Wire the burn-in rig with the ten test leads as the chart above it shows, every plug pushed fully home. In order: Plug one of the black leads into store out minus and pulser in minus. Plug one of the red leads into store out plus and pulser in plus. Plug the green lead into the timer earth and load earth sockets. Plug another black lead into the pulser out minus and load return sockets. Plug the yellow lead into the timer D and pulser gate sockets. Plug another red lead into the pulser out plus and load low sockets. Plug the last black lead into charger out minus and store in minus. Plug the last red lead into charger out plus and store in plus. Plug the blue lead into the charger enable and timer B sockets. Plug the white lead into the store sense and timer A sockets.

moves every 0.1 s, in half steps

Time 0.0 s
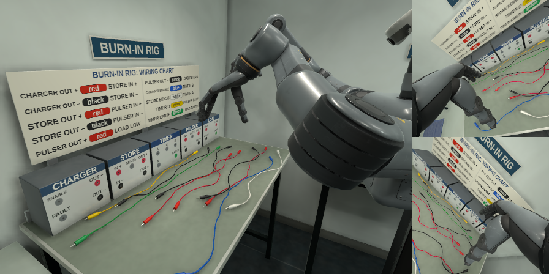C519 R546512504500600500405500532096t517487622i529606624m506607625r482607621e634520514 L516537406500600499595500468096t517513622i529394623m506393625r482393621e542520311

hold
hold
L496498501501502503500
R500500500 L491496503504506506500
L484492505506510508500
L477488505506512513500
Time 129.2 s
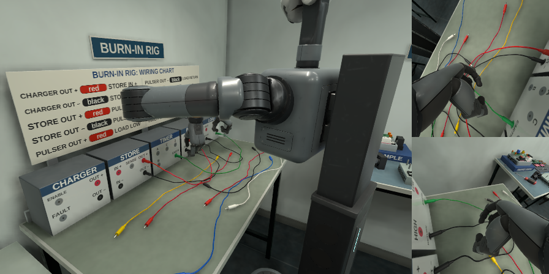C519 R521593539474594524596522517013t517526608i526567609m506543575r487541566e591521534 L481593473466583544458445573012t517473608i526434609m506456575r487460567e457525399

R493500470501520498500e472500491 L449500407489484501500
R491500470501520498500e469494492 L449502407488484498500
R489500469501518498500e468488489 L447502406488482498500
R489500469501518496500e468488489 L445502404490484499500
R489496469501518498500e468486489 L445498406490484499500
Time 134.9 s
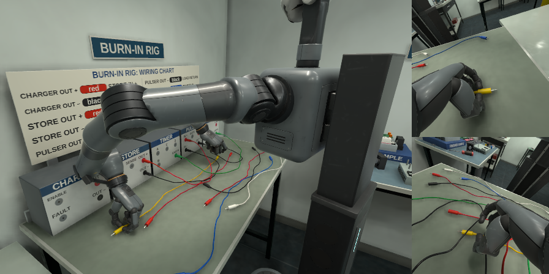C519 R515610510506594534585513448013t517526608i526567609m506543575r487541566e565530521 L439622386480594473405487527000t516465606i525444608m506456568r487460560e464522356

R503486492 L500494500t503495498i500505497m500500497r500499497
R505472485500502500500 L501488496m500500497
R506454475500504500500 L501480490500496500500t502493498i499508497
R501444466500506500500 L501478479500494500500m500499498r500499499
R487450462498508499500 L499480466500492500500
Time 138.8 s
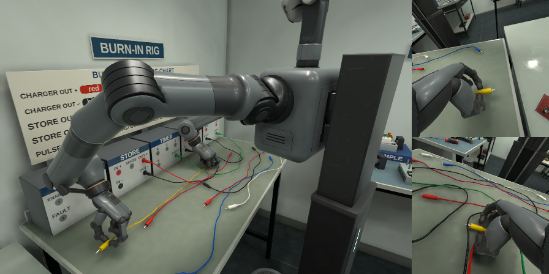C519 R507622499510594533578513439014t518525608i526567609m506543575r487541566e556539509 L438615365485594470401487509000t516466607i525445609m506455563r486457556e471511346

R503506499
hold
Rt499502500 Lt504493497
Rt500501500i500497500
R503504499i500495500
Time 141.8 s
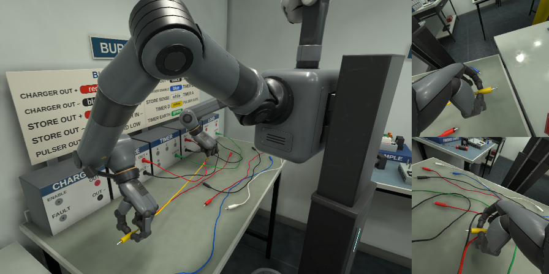C519 R506609500503594534584516448000t515532608i524552610m506545564r486542557e559530515 L458601357474594477406481528000t517466607i525445608m506455563r486457556e490488337

R501472509502482507500 L575482476503526505500t502490496i499510494
R501470511502482507500 L566482490503526503500i499509494
R501472511501480509500 L550482508505526504500t503490496i499510494
R499472510499480508500 L534484524505528504500t504488495i499511493
R501472511500480506500t506519490i499482486 L502484545503528503500t504489495i499510493
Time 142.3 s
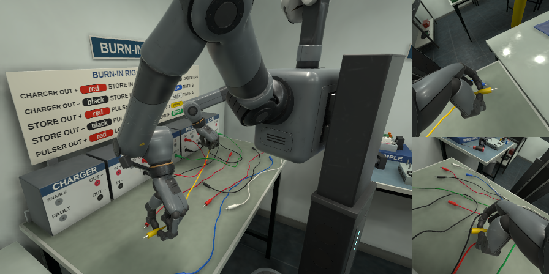C519 R506600503488593535591524466000t514532608i524552610m506545564r486542557e562523520 L476595356464593490418474551000t517466607i525445608m506455563r486457556e505477336

R499470510500482506500 L471482562503528503500t503493497i499507495
R497472509499482508500 L461484580506530502500e465530492
R499472508499480508500 L466484596506530502500e451540496
R501472509500480506500 L478484604505530504500e439544505
R503476511500480506500 L490484606505530504500
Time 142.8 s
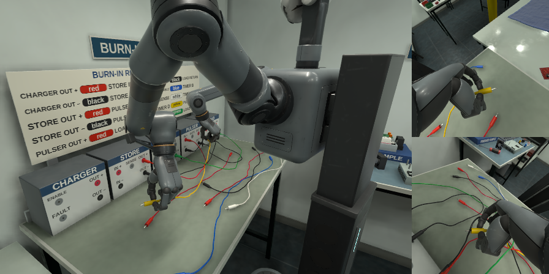C519 R505592505475592531594531483000t514532608i524552610m506545564r486542557e567516524 L468591380461592505437469571000t517466607i525444608m506455563r486457556e494485336

R503482511499482508500 L500486603506528502500
R501486511497482508500 L509488600506528502500
R498492512497480508500 L519490595508526503500
R499496515497480508500 L527494591508524503500
R500502513497480508500 L533498585508522503500
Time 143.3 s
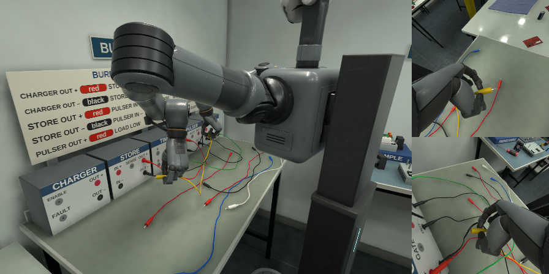C519 R505589508463590523593538500000t514532608i524552610m506545564r486542557e573513527 L471588407463590520458464583000t517466607i525444608m506455563r486457556e476499344

R501506515497480508500 L536500577508520501500
R501508515497480508500 L539500572508518501500
R502508513497480508500 L540502570508518501500
R501508515496482507500 L532504576509518499500e461548567
R499508515496482507500 L520502585509518499500e465546575
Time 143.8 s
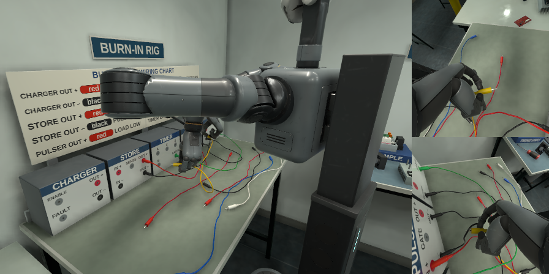C519 R505591512453588513588545516000t514532608i524552610m506545564r486542557e579513530 L481588429467588534473457586000t517466607i525444608m506455563r486457556e463514360

R499508516496480507500 L515502589508518501500e467544580
R501508515496480505500 L517502590509518499500
R501508515496480505500 L517502590509518499500
R501508515496480507500 L517502588509518499500t503491496i499509494
R501508515494480506500 L515502589509518499500t503492497i499509495
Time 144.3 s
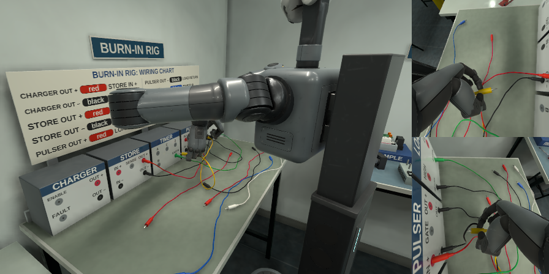C519 R504593515447585500581551530000t514532608i524552610m506545564r486542557e586513533 L486589454475586545488451586000t517466607i525444608m506455563r486457556e457525382

R501508517494480506500 L515502589509518499500t503490496i499510494
R499508515494482504500 L513504587509518499500t503488495i499511493
R497508514494482504500 L508508583509518497500t504487494i499513491
R497508514494484504500 L501514578508516496500t503484492i499514491
R496508511496486505500 L496518570507514498500t503483491i499516490
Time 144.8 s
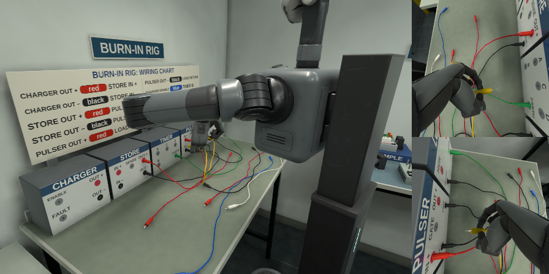C519 R504595519444582485572556541000t514532608i524552610m506545564r486542557e592515535 L489591478485583554501445584000t516465607i525444608m506455563r486457556e458531400

R492508510497490503500 L490518562507514498500
R492506510497492501500 L485520552507512498500
R491506508 L483522539504508499500
R490508505499498502500 L483520526503504499500
R492506506 L486514516502502501500t506486493i499514490
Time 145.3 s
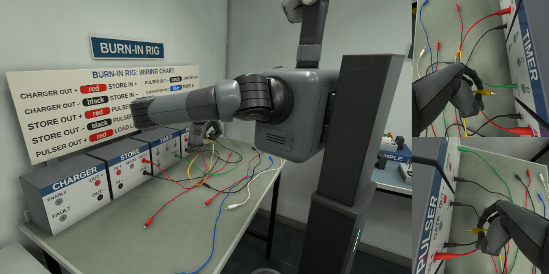C519 R501598521444580480568559544000t514532608i524552610m506545564r486542557e592517535 L486596492492581559508442581000t514464606i525445609m506455563r486457556e460534407

R496504505 L490508511502502501500t505490496i499510494
R497502503 L494504506t505494498i500507496
R497502501 L497502503
L498502499t504493497
hold
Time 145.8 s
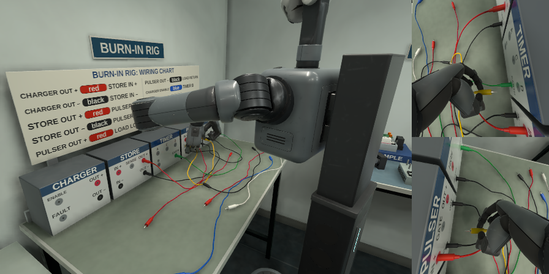C519 R500599522444580480568559544000t514532608i524552610m506545564r486542557e591518535 L484598493492580559508441580000t515465607i525445609m506455563r486457556e460535408

hold
hold
hold
R491502508499504502500 L490502505502496501500
R480506515499510504500 L477506511502492501500
R468510519498514506500 L467508517504490499500
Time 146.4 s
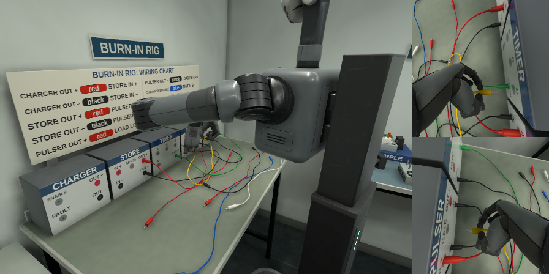C519 R498599524441579482569560540000t514532608i524552610m506545564r486542557e590519534 L481599495489579560505440580000t515465607i525445609m506455563r486457556e461535408

R461510523498514506500 L462508519506490500500
R468506521499510504500 L465504516504492501500
R476500515 L475500513
R484498510 L486498510
R492498506 L494500506
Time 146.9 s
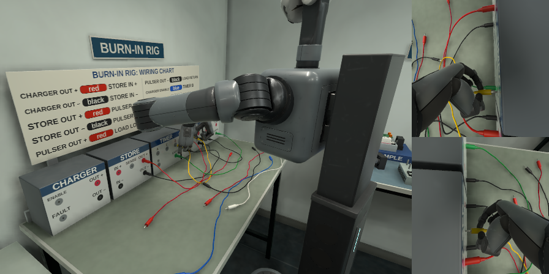C519 R490601529439578485570562536000t514533608i524552610m506545564r486542557e585521532 L473600499486578561502438579000t515465607i525445609m506455563r486457556e461535409

hold
hold
hold
hold
L498500499
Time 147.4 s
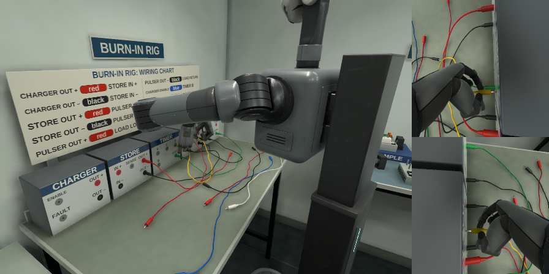C519 R490601529438577485570562536000t514533608i524552610m506545564r486542557e584522532 L473600499486578561502438579000t515465607i525445609m506455563r486457556e461535409

hold
hold
R496494507494494492500t506522488i498479483 L494494498494506487500t503491496i499509495
R492488510487490481500t507524486i498477481 L488488498490510478500t503490495i499510494
R488488511486496485500t508525486 L485492501493504483500t503488494i499511493
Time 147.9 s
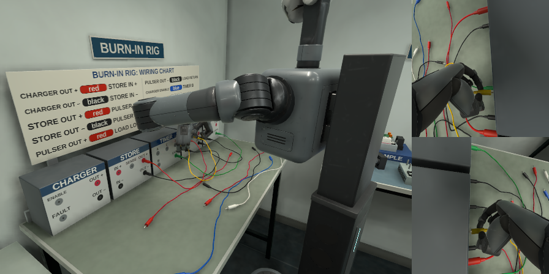C519 R490600530446581478573558535000t513533608i524552610m506545564r486542557e582522531 L472598499497581558499442582000t514464607i525445609m506455563r486457556e461535409

R485494508490502492500i498477480 L484498505496496492500t505486493i499513491
R485498506485504501500i498476479 L486498510492492499500t506484492i499515490
R487498508479506508500 L488498511484492505500t507483490i499517488
R484498510474504515500 L487500513475494511500t507481489i498519486
R482500511471502518500 L485502514472494516500t508480488i498521484
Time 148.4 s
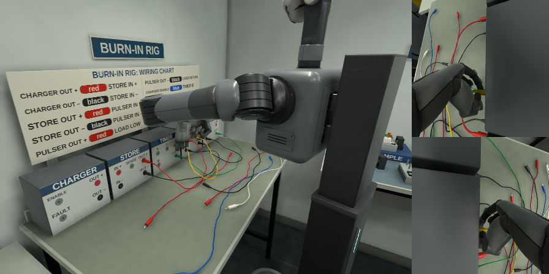C519 R488599531441573466572567520000t512535608i524552611m506545564r486542557e581527531 L470598500491589545497455589000t512462606i525444609m506455563r486457556e463534416

R484498510470500520500 L487502513471496518500
R485498506475500517500 L491500510476498515500
R484498503496500505500 L491502508497500503500
R484500503520500492500 L488506504520500490500
R484500505531500483500 L483504501531500483500
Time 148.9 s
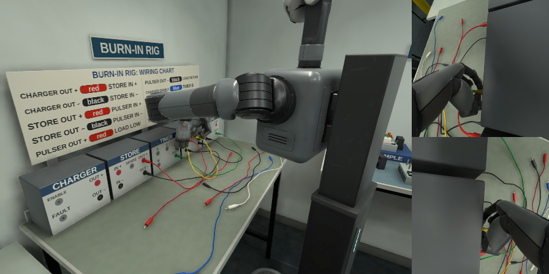C519 R487599531440571463570569518000t512535607i524553611m506545564r486542557e583529531 L470599500488590542496457590000t512462606i525445609m506455563r486457556e466533422

R485498508533500482500 L481502500533500482500
R484496510531500483500 L482500504531500483500
R482494509526500485500 L482498504525500487500
R482496509504500499500 L482498509504500499500
R482498509483500513500 L484500511482500511500
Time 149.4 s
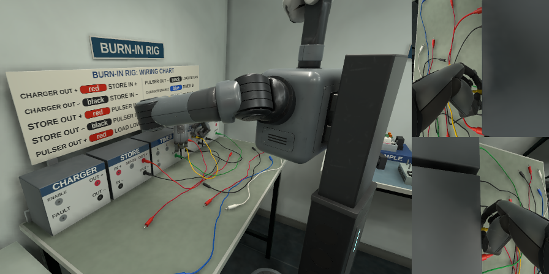C519 R487599531447581475576559528000t511536607i524553611m506545564r486542557e576524529 L470598500497584555492445583000t511461606i525444609m506455563r486457556e462536411

R482500511473500518500 L483500513473500516500
R479502512473498518500 L481502513475500517500
R480500510485500514500 L480502508484500511500
L480502508
R480500510499500502500
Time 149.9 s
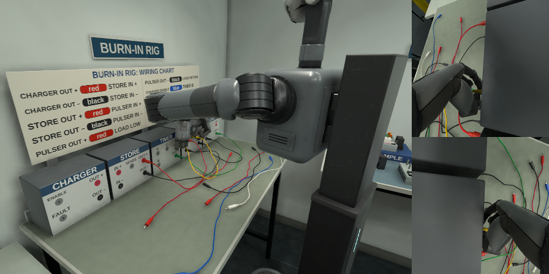C519 R487599531440571463570569518000t511536607i524553611m506545564r486542557e581529530 L469598500488590541496458591000t511461606i525444609m506455563r486457556e465533421

hold
hold
R490500505t508516491i499481486 L491500503t508486492i499517488
R500500500t503506498i500493496 L498500499t503495498i500507497
R500500500t500499500i500501500 L500500500t500501500i500499500
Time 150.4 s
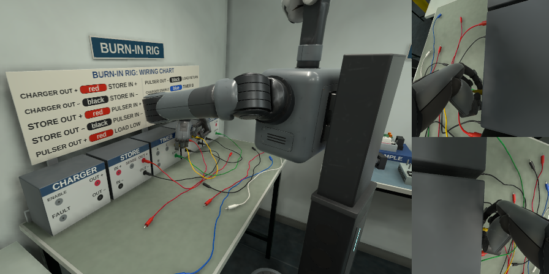C519 R487599531439570463570569517000t511535607i524553611m506545564r486542557e582528531 L469598500488590541496458591000t511462606i525444610m506455563r486457556e465533420

R500500500t500499500 Lt500501500
Rt500498500i500502500 L499500502t500501500i500498500
Rt500498500i500502500 Lt500502500i500498500
R501498498t501495500i501507499m500500502r500499502 L501498498t501506500i500495499m500500502r500501502
R506494496t504488500i501513498m500499506r500499505 L506494496t504512501i501490499m500501506r500501505
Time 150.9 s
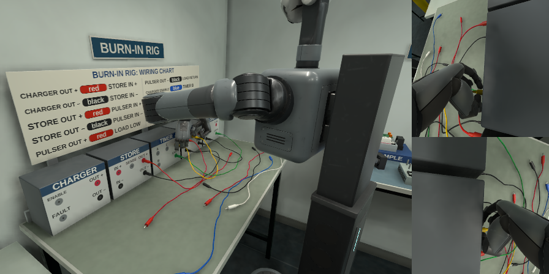C519 R487599531439570463570570518002t511532607i525557610m506545564r487542557e583528531 L469598500488590541496458591001t511465606i525440610m506455564r486457556e465533420

R513488492502498501500t505490501i501512498m500500506r500499505 L513488494500502500500t505509501i501493499m500500506r500501505
R521482488t505496500i501506499m500500506r500499506 L518482489499504502500t504505501m500500506r500501505
R529480482505494504500t503502500i500501500m500500505r500499505e534478513 L529480482499508504500m500500505r500501505
R539480477509490505500m500500504r500499504e541472516 L540480475498512506500t502500500m500501505r500501505
R544482475509488505500i500499500m500500503 L544482475498514506500t501500500
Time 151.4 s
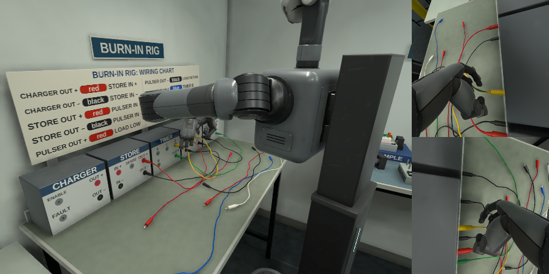C519 R495594526439570463566570525013t517526608i526567609m506544574r487540566e591523534 L477593495488590542505458591013t517474607i526433609m506456574r487459566e463531418

R542486474509488505500r500500501 L542486474498514506500
R532492481509490505500 L532490481498512506500
R521496488505492504500 L521494488499508504500
R510498495 L511498493497504501500
R503500499
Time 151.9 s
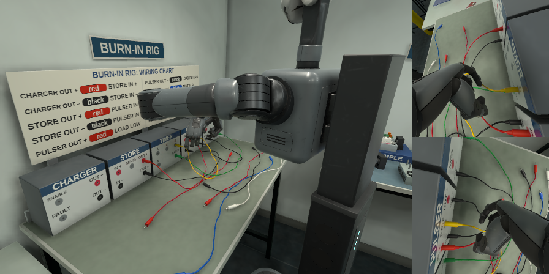C519 R501592523439570463562571533013t517526608i526567609m506544575r487540566e600520536 L484591491488590542513460591013t517474607i526433609m506457575r487459566e463529417

hold
hold
R503500499503502499500 L501500496500496500500
R504502499505506497500 L502500494499492502500
R509504499505510497500 L503502491497486501500
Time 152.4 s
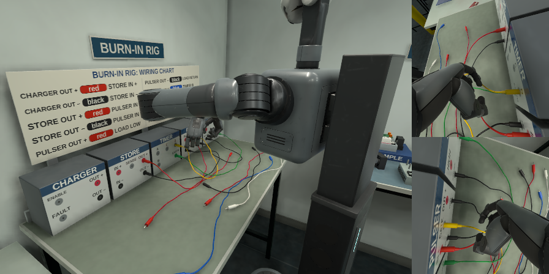C519 R502593523439572466564570533013t517526608i526567609m506544575r487540566e600520536 L484591491486590540510461591013t517474607i526433609m506457575r487459566e463530417

R511504497506514496500 L505502485497480501500
R516506497508520494500 L508502482495472503500e501498503
R519508494511524491500 L508504477493468502500e502490507
R521510494512524489500 L507504473493466502500e499482504
R521510494512526489500 L502504467493462502500e495478496
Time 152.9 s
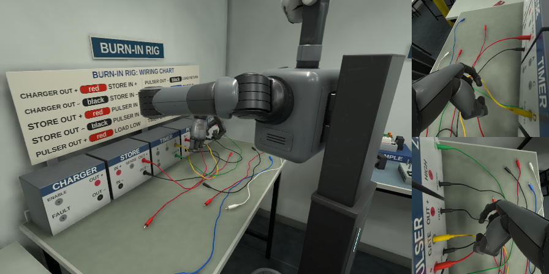C519 R507595522440578485574562525013t517526608i526567609m506544575r487540566e599518536 L485593484473592530484465592013t517474607i526433609m506457575r487459566e463528418

R520508496512526489500 L495502456493464502500
R520510496510526489500 L489502444494466500500
R519508494508526488500 L477502429494466500500
R520508492508526488500 L468502418494468500500
R521508492509526486500 L463500408494470498500
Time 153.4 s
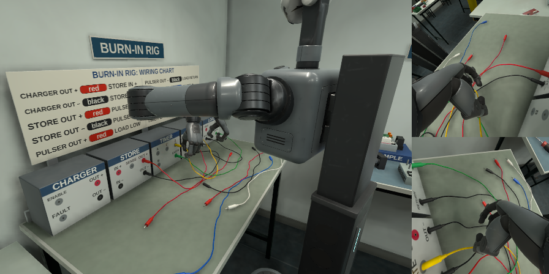C519 R513598522448585508585552509013t517526608i526567609m506544575r487540566e595517535 L479593465465593514455470584013t517474607i526433609m506457575r487459566e459526405

R521508494509524486500 L459500402494470498500
R520508496506524487500 L457502400494470500500
R520508496506526487500 L459502400492470499500
R521508494505528485500 L459500400492470497500
R520508496505526485500 L457500401494470498500
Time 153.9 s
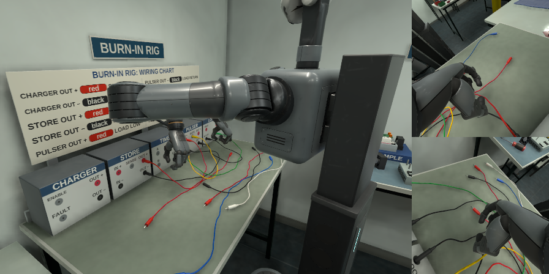C519 R519600521464590524591540490013t517526608i526567609m506544575r487540566e589518534 L467593436465594499432475569013t517474607i526433609m506457575r487459566e457521379

R520510496505524485500 L458502404494470498500
R522512497503526484500 L463506408494468498500
R521514494503526486500 L471512417493468496500
R520514496503526486500 L477520429493468496500
R520516496501526485500 L483528442495466496500
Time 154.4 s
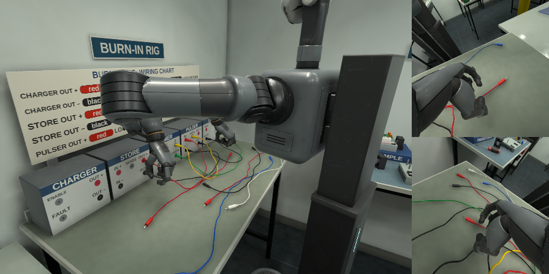C519 R526604520484593533591527469013t517526608i526567609m506544575r487540566e585521533 L459597413470594484413480546013t517474607i526433609m506457575r487459566e463515359

R520520498501526485500 L490536453495464496500
R520520498499526485500 L496540461495464496500
R520518498499524485500 L500540468496466494500
R516516497499520489500 L502536473496470494500
R513512498499516491500 L501528479497478497500
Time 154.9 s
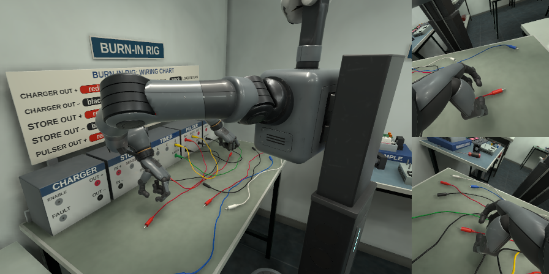C519 R531609519503594534584516449013t517526608i526567609m506544575r487540566e582526531 L459607403482594471402486517013t517474607i526433609m506457575r487459566e465516355

R509508499498510493500 L501520485499484497500
R506506500499506496500 L501512490501490498500
L501506496500496500500
R502502501500502500500 L501502498500498500500
R500500500
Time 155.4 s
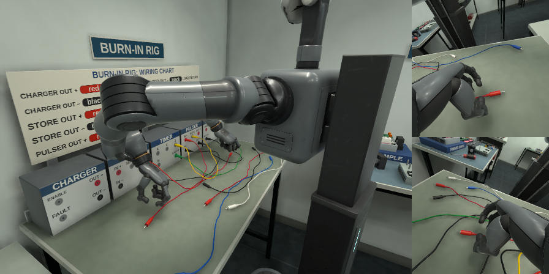C519 R533610519508594533582513445013t517526608i526567609m506544575r487540566e582528531 L459610401485594470401487510013t517474607i526433609m506457575r487459566e465517354

hold
hold
hold
R502510507 L498510493500498500500
R506522515 L499522485500496500500
R508536520 L499534478500494500500
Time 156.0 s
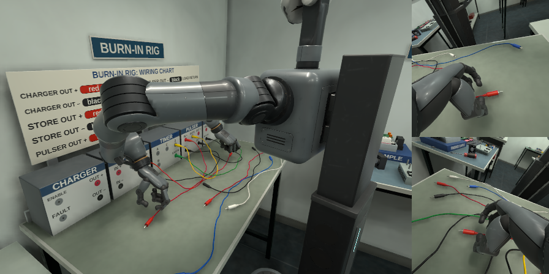C519 R534613521508594533582513445013t517526608i526567609m506544575r487540566e582529531 L459613399485594470401487508013t517474607i526433609m506457575r487459566e466517353

R508542521 L497542478500494500500
R506540515 L497540484500496500500
R502534507 L498534493
R499524502 L501524498
R500514500 L500514500
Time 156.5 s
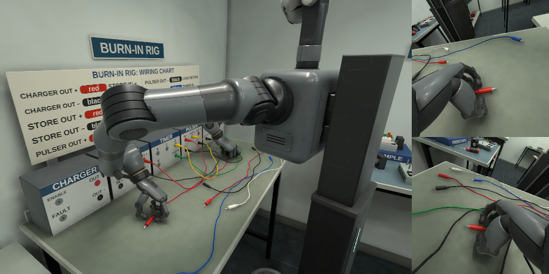C519 R534622524508594533582513445013t517526608i526567609m506544575r487540566e581534530 L458622396486594469401488506013t517474607i526434608m506457575r487459566e465522354

R502506501 L500506500
Li500500501
Ri500501501 Li500499502
hold
Rt501502500i500499501 Lt500498500i500501502
Rt501505500i500496501 Lt500495500i499503501
L498504499i499504501
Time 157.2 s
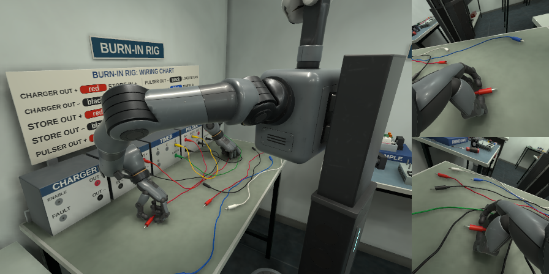C519 R535622524508594533582513445008t517529608i525564608m506544575r487540566e581534530 L459622396487594469401488506009t517471607i526436608m506457575r487459566e465522354

Ri500496501
Ri500496500 L496502501t500498500i499504501
Rt500501500i500495500 Li499504501
Rt500502500i500495500 L496504501t500504500i499504500
R497502501t500503500i500496501 L496504499i499505500
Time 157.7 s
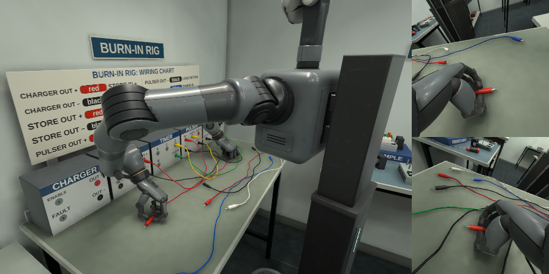C519 R535623524508594533582513445002t518532608i525558608m506544575r487540566e581534530 L459622396486594469401488506005t517470607i525441608m506457575r487459566e465522354

Rt499504500i500501501 L498502499
Rt500505497i499496497m500500499r500500499 L498502499i499504500
Rt501511494i499489493m500500497r500500497 Li499504500
Rt503515491i499484490 Li499504500
Rt502510495i499489494m500500497r500500497 Li499504501
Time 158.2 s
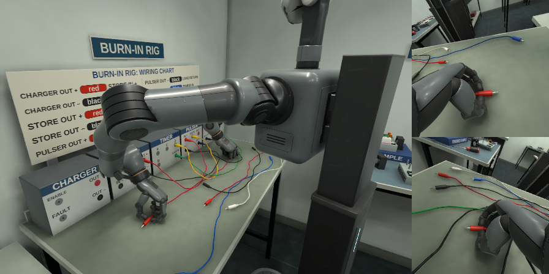C519 R535623524508594533582513445000t516535606i525556608m506544572r487540564e581534530 L459622396486594469401487506005t517473607i524447608m506457575r487459566e465522354

Rt502505498i499494497m500500497r500500497 Lt501494498i500503498m500500499r500500499
Rt503504499m500500497r500500497 Lt502487495i500508494m500500497r500500497
R500496500i500495497m500500497r500500497 L497496501t502482493i499512490
R500492500t502505498m500500497r500500497 L502488501t501489495i499509493m500500497r500500497
R502486501 L506478500t502495498i500506496m500500497r500500497
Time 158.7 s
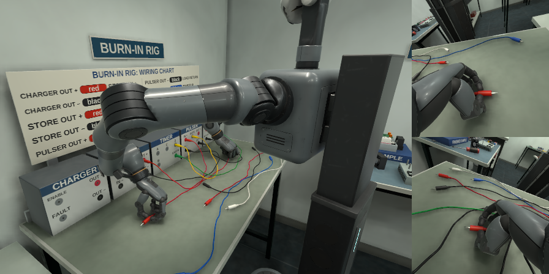C519 R534622524508594533582513445000t517534607i525556608m506544567r487540559e581533530 L459620396486594469401487506000t516469606i524448608m506456571r487459563e465521354

R503480499m500500497r500501498 L511472497499502502500t502496499i499505497m500500497
R500474500500498500500 L524468491501508503500m500500497r500500497
R501470503500496500500 L537466485501512503500m500500497
R502466507499494502500m500501498r500501499 L554464478503516505500t502496498i500506496m500500497r500499497
R503464509501492503500 L568466474502520507500
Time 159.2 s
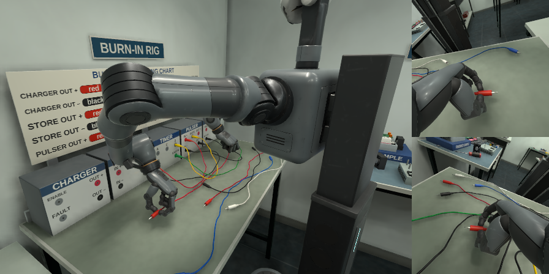C519 R534614525506594534584514448000t517534607i525556608m506545564r487542557e584529531 L468611392479594473403483516001t517469607i524447608m506456566r487459559e469512348

R504464512501488503500 L582470468504524508500m500500497r500499498
R503464518501486504500 L591474467506528508500m500499498r500499498
R503464522502482507500 L582476476506528508500t501495498
R504466525502480507500 L562476497504530506500t501493497i499508494m500499499
R504466527501480504500 L529476533504532506500t501494497i499507495r500499500
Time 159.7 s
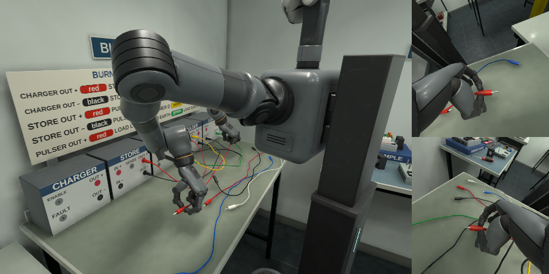C519 R535604531495594535591519462000t517534607i525556608m506545563r487542557e589521534 L488604388466593485412475541001t517469607i524447608m506455563r486458556e477501342

R504468527501478504500 L501474566504530506500t502496498i500506496
R501468528500478506500 L501472587505530504500
R502466526500478506500 L514470597505532504500e443556557
R504466525500478506500 L527470595505534504500t501496498e443556572
R506466527500480506500 L534468587505532504500
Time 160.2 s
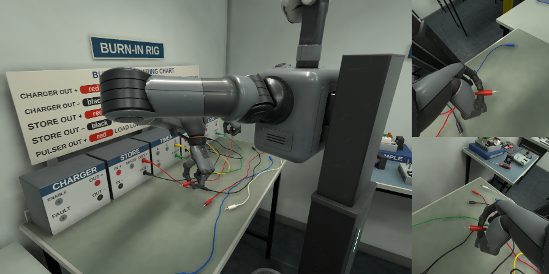C519 R536595538482593533595525482000t517534607i525556608m506545563r487542557e596514535 L491596412460592502430468564002t517469607i524447608m506455563r486457556e465513355

R506470527498480506500 L534468575507532504500
R506474527498478506500 L530470567508532503500
R505480529500478506500 L524476567508530503500
R507484530499478508500 L519478576508528503500
R508490532497478508500 L517484590508526503500
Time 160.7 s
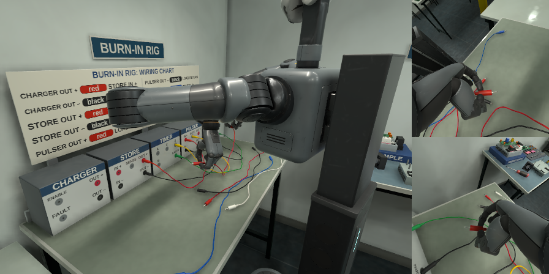C519 R537588546470592527595531502000t517534607i525556608m506545563r487542557e606509536 L498588433461590520452462579002t517469607i524447608m506455563r486457556e458524377

R511496535498480506500 L515488600508524501500
R513500538498480506500 L518494605510524501500t501495498i499507496
R513502536498478506500 L520498604510522501500t501493497i499508494
R513502536496478505500 L523500602510520501500t501491496i499510493
R511502535496478507500 L523502602511520499500t502490495i499511492
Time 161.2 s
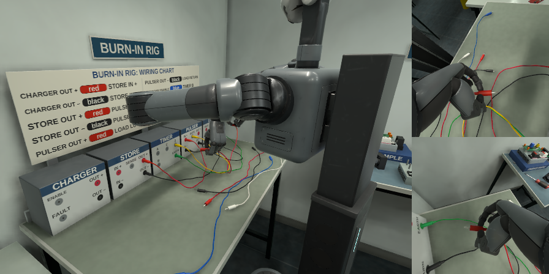C519 R540589555460590517591536520000t517534607i525556608m506545563r487542557e615507535 L504588463466587535469454584001t516469607i524447608m506455563r486457556e459530404

R513502536497478508500 L522502604511520499500t503488495i499513491
R513502536498478506500 L521502602511520499500t503486494i499514490
R513502536496478505500 L520502604513520500500
R511502537496480505500 L520504604513518498500t504483493i499517489
R509506537496480505500 L520504604511518497500
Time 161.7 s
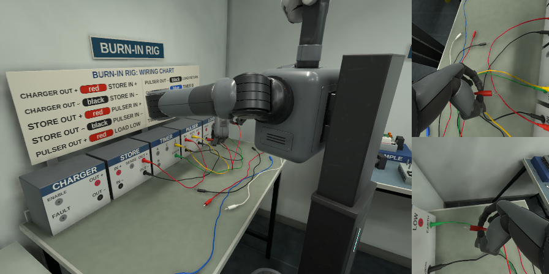C519 R543590565453588505583542537000t517534607i525556608m506545563r487542557e624507534 L511588492474584548484447583000t516469607i524448609m506455563r486457556e467531425

R504508537496480505500 L520502604511520497500
R500510538496482505500 L519504601511520497500
R496514537497482503500t503505497r500501500e493504502 L517506602511520497500
R489518534497486503500 L510510598511520497500
R484518530497488503500 L501516591511518497500
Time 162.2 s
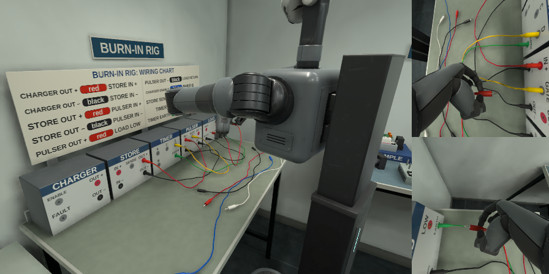C519 R542593574450587494575546547000t518534607i525556608m506545563r486543557e624509534 L516590518485580558497441581000t516469607i524448609m506455563r486457556e479531440

R481520525497492501500t502508497i499492496 L493520578509516497500
R480518523499494502500t502507498i500493497 L487522565508514496500
R482514517 L480522553508510496500
R488510511 L480522540507508498500i499517487
R492506506 L483518526
